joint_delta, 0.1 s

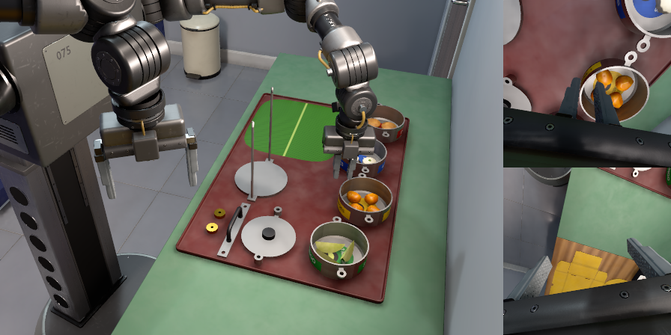R joints 145 27 -124 115 -65 41 -140, 450 -222 362, 0 0 -100, 74 67 0, 110. L joints 99 23 -115 75 -71 14 79, 612 249 96, -1 -1 -100, 89 45 -1, 21. Torso joints 740. Base. Camera 848 -647 867, -36 67 -64, 88 48 1

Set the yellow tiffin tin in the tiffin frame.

R500502499502500499499500 L496461501463498512484500 B500500518
